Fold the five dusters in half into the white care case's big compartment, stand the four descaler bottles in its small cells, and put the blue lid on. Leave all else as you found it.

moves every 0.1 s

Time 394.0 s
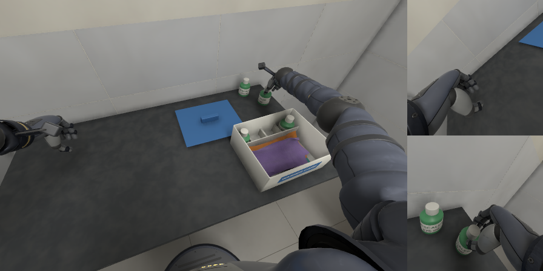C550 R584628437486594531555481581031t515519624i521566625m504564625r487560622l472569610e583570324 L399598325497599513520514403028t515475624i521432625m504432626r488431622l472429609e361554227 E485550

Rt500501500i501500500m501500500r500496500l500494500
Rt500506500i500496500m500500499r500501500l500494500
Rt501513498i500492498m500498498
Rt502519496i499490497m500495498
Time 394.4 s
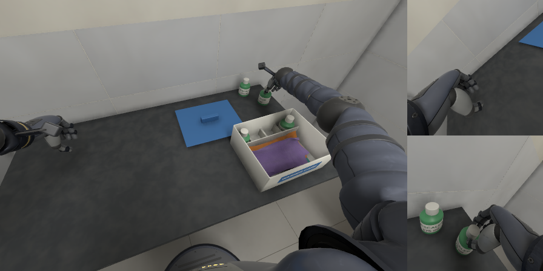C550 R584628437486594531555481581027t515522624i521565625m504563625r487558622l472562610e583570324 L399598325497599513520514403028t515475624i521432625m504432626r488431622l472429609e361554227 E485550

Rt501512498i500493498m500496499
Rt501513498i500491498m500495499r500499500l500498500
hold
Rt501513497
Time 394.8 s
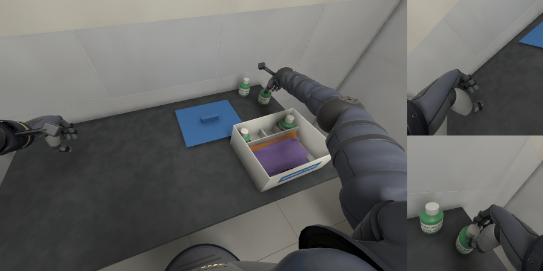C550 R584628437486594531555481581025t515523624i521565625m504563625r487558622l472560610e583570324 L399598325497599513520514403028t515475624i521432625m504432626r488431622l472429609e361554227 E485550

Rm501495498
R500499500t501514496i499490497
R500495500
R500489500t501515496
R500480500t501517496m500494498
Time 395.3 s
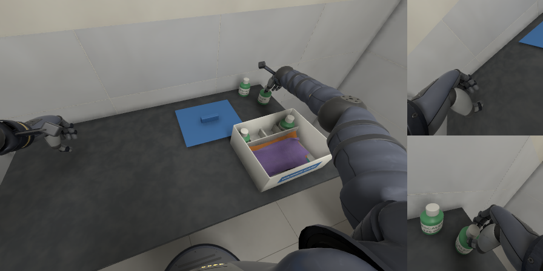C550 R584626437486594531555481581025t515523624i521564625m504562625r487558622l472559610e583569323 L399599325497599513520514403028t515475624i521432625m504432626r488431622l472429609e361554227 E485550

R500474498t501519496i499489497
R500468496
R499464493
R499463489500501500500t501518495
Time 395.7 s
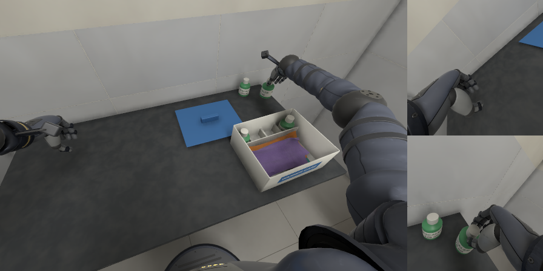C550 R584614436487594531555481581025t515524624i521565626m504563625r487558622l472559610e590564321 L399599325497599513520514403028t515475624i521432625m504432626r488431622l472429609e361554227 E485550

R498464485e524482488
R497466482500501500500e523483488
R496470478500502500500e523485486
R496477472
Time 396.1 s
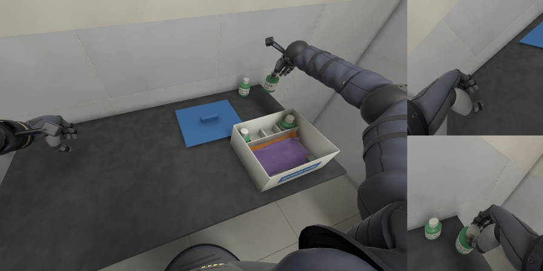C550 R583600429488594532557480580025t515524624i521565626m504563625r487558622l472559610e600557316 L399598325497599513520514403028t515475624i521432625m504432626r488431622l472429609e361554227 E485550

R496484467500502500500
R497489464499503501500
R497493463499503501500
R497496462499503500500
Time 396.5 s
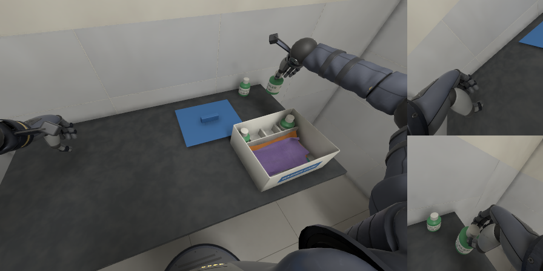C550 R581594414488594533560481577025t515524624i521565626m504563625r487558622l472559610e611555307 L399598325497599513520514403028t515475624i521432625m504432626r488431622l472429609e361554227 E485550

R496497462500502500500
R497497463500502500500
R497497463499503500500
R497498462499503500500
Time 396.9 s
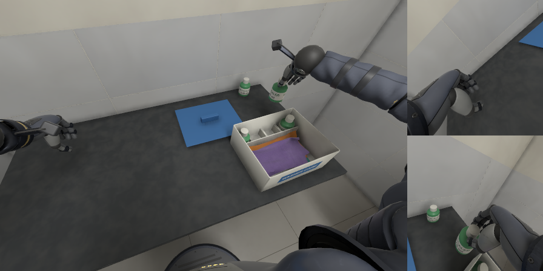C550 R580593398490594533563480575025t515524624i521565626m504563625r487558622l472559610e618554299 L399598325497599513520514403028t515475624i521432625m504432626r488431622l472429609e361554227 E485550

R496500462499503500500
R495502463499503500500
R494504464500503500500
R495506469500503500500
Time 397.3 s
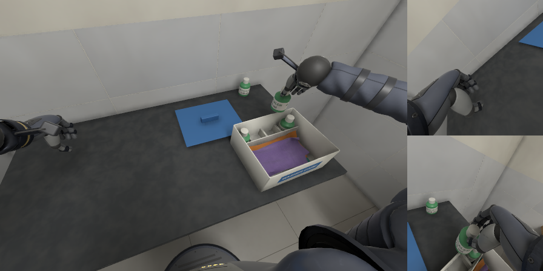C550 R578594384492594534566480572025t515524624i521565626m504563625r487558622l472559610e623554291 L399598325497599513520514403028t515475624i521432625m504432626r488431622l472429609e361554227 E485550

R496508474499503501500
R497507481
R497504487499501500500
R498502493
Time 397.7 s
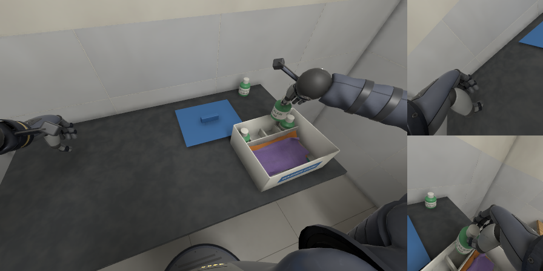C550 R577597374492594534569481570025t515524624i521565626m504563625r487558622l472559610e625554288 L399598325497599513520514403028t515475624i521432625m504432626r488431622l472429609e361554227 E485550

hold
R500500500500500500500
hold
hold
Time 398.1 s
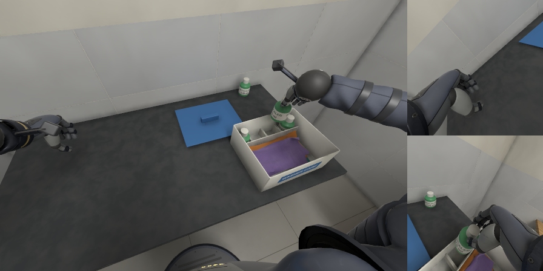C550 R577597373492594534569481569025t515524624i521565626m504563625r487558622l472559610e625554288 L399598325497599513520514403028t515475624i521432625m504432626r488431622l472429609e361554227 E485550

R500501500
R500504499
R500508499
R500512499e500498501
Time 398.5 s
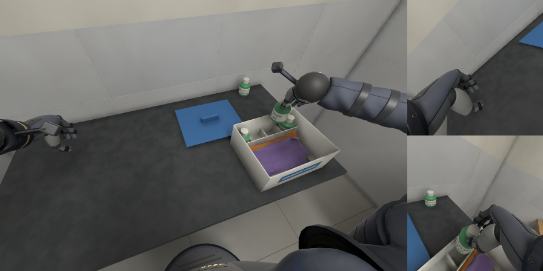C550 R577599373492594533569481570025t515524624i521565626m504563625r487558622l472559610e625555288 L399598325497599513520514403028t515475624i521432625m504432626r488431622l472429609e361554227 E485550

R500514500
R500514500
R500515500
R500513500
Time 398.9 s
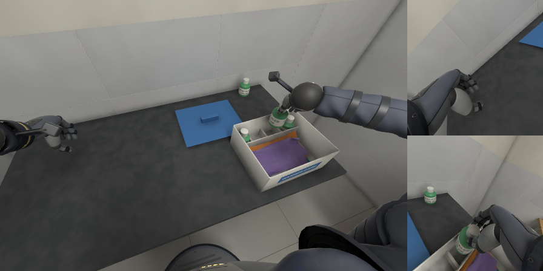C550 R577606373493594533569481569025t515524624i521565626m504563625r487558622l472559610e625555288 L399599325497599513520514403028t515475624i521432625m504432626r488431622l472429609e361554227 E485550

R500511500
R500508499t500517495i500488496m501493497
hold
R499500499
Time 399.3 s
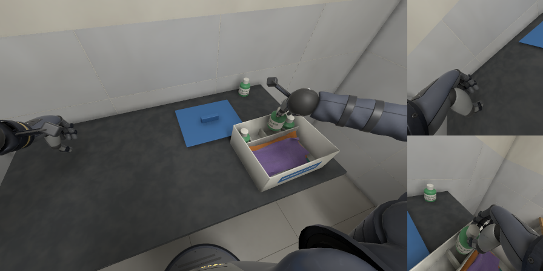C550 R577610373492594533569481569025t514523624i521564625m504562625r487558622l472559610e624556289 L399599325497599513520514403028t515475624i521432625m504432626r488431622l472429609e361554227 E485550

hold
hold
R500500500
R500502500
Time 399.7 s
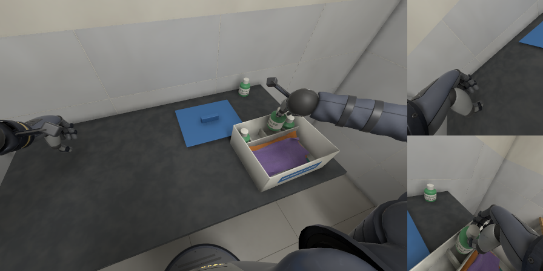C550 R576610373492594534569481569025t514523624i521564625m504562625r487558622l472559610e624556289 L399598325497599513520514403028t515475624i521432625m504432626r488431622l472429609e361554227 E485550

R500504500t502518496i499490497
R500505499
R500505499
R500505499
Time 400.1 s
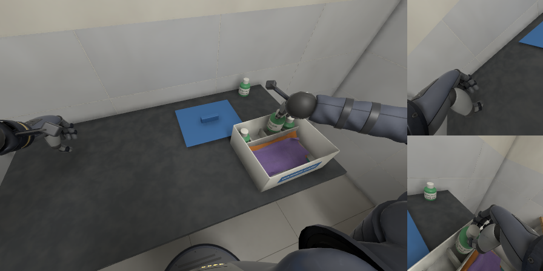C550 R576612373492594534569481569025t514523624i521564625m504562625r487558622l472559610e624557289 L399598325497599513520514403028t515475624i521432625m504432626r488431622l472429609e361554227 E485550

R500504500500501500500
R500504500
R500505500t503519496m500494498
R500506500
